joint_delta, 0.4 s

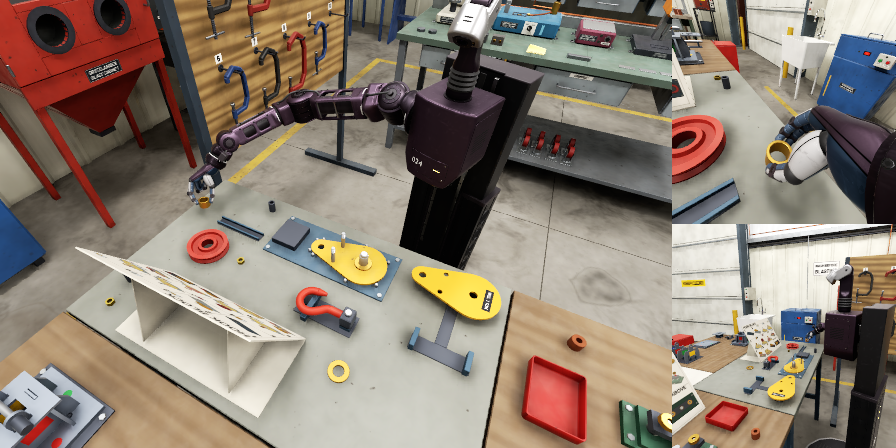R joints 49 70 -60 59 104 -30 19, 557 -502 56, 31 44 -84, 82 -58 0, 28, tips 13 17 104, 20 56 105, 5 57 106, -8 34 49, -18 34 44. Torso joints 682. Base. Camera 844 371 787, -50 -50 -71, -72 70 2

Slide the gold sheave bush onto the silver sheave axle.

R501501501501500498501485t501519496i498492498m500490496r500501499l500501499 B500500500
